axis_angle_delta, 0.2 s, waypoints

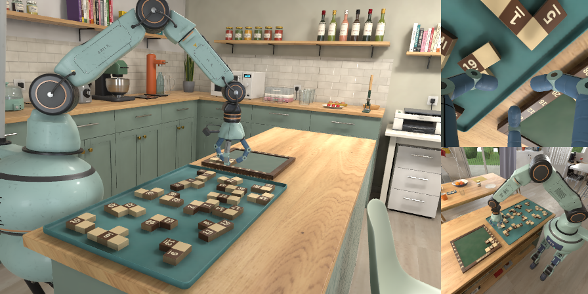R 346 -410 910, 1 0 -100, 98 22 1, 46, tips 0 -31 133, 27 15 132, -27 15 133. Base. Camera -690 -880 1245, 87 43 -24, 45 -89 5

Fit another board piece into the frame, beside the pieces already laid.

position: -2.8 -1.4 -0.5; rotation: 0.00 0.00 -1.00 22.1; gripper: 4.6; thumb: 0.0 0.0 0.0; index: 0.0 0.0 0.0; middle: 0.0 -0.1 0.0
base: 0.0 0.0 0.0
